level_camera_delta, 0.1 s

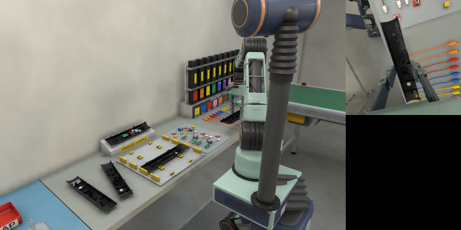R 356 552 1375, 0 100 0, -73 0 69, 48. Base. Camera 1448, -1 37 93, 100 3 0

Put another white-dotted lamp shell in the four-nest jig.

R480495478500500500490
